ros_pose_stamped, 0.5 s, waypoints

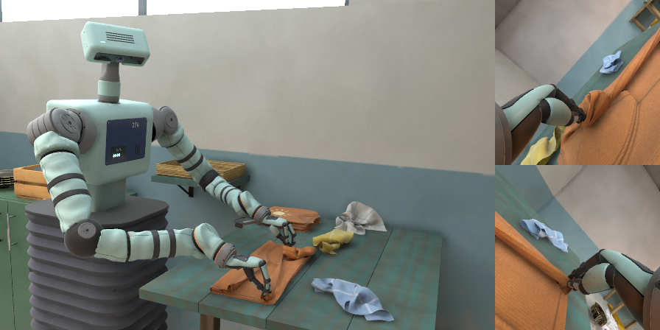R 598 -110 831, 50 0 -87, 87 0 50, 0, tips 14 36 104, 19 45 106, 3 38 105. L 550 206 841, 50 -6 -87, -86 12 -50, 0, tips 9 -43 103, 17 -33 102, 3 -43 106. Base. Camera 985 -1119 1324, -40 90 -16, 91 41 3
right_pose: {position: {x: 0.5976, y: -0.1101, z: 0.8307}, orientation: {x: 0.684, y: 0.683, z: 0.180, w: 0.183}}
right_gripper: {position: 0.0000}
right_thumb: {thumb_x: 0.0144, thumb_y: 0.0362, thumb_z: 0.1042}
right_index: {index_x: 0.0189, index_y: 0.0452, index_z: 0.1064}
right_middle: {middle_x: 0.0032, middle_y: 0.0376, middle_z: 0.1050}
left_pose: {position: {x: 0.5495, y: 0.2063, z: 0.8413}, orientation: {x: -0.636, y: 0.727, z: -0.194, w: 0.172}}
left_gripper: {position: 0.0000}
left_thumb: {thumb_x: 0.0092, thumb_y: -0.0429, thumb_z: 0.1026}
left_index: {index_x: 0.0169, index_y: -0.0328, index_z: 0.1017}
left_middle: {middle_x: 0.0028, middle_y: -0.0427, middle_z: 0.1061}
base: {forward: 0.0000, left: 0.0000, turn_left: 0.000}

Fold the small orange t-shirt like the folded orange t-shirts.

right_pose: {position: {x: 0.5977, y: -0.1102, z: 0.8306}, orientation: {x: 0.684, y: 0.683, z: 0.180, w: 0.184}}
right_gripper: {position: 0.0352}
right_thumb: {thumb_x: 0.0125, thumb_y: 0.0132, thumb_z: 0.1037}
right_index: {index_x: 0.0178, index_y: 0.0669, index_z: 0.1056}
right_middle: {middle_x: 0.0034, middle_y: 0.0601, middle_z: 0.1050}
left_pose: {position: {x: 0.5495, y: 0.2064, z: 0.8416}, orientation: {x: -0.636, y: 0.727, z: -0.194, w: 0.172}}
left_gripper: {position: 0.0306}
left_thumb: {thumb_x: 0.0141, thumb_y: -0.0179, thumb_z: 0.1045}
left_index: {index_x: 0.0190, index_y: -0.0618, index_z: 0.1053}
left_middle: {middle_x: 0.0029, middle_y: -0.0625, middle_z: 0.1052}
base: {forward: 0.0000, left: 0.0002, turn_left: 0.000}
